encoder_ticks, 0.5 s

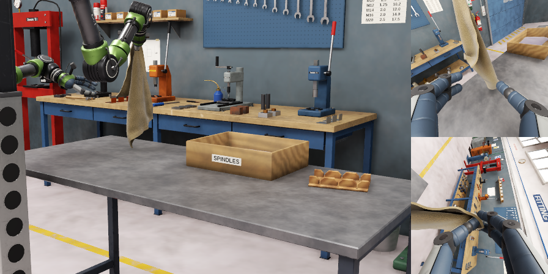R joints -11 16 118 23 -102 -25, 622 12 480, 65 73 -20, 15 13 98, 0, tips 0 -7 145, 12 4 147, -12 5 148. L joints 18 -16 114 62 -100 3, 475 138 271, 77 -54 -36, -64 -69 -33, 60, tips 0 39 146, 12 -38 147, -12 -38 146. Torso joints 839. Base. Camera -1070 -1598 458, 80 58 -17, 59 -81 0
1923,2233,3394,2314,891,1765,0,0,-7,145,12,4,147,-12,5,148,2250,1871,3349,2749,914,2081,60,0,39,146,12,-38,147,-12,-38,146,839,0,0,2048

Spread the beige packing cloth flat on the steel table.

1991,2252,3364,2432,886,1645,0,0,18,132,12,-15,137,-12,-17,136,2226,1894,3296,2912,940,2175,61,0,40,145,12,-38,147,-12,-38,146,839,0,0,2048
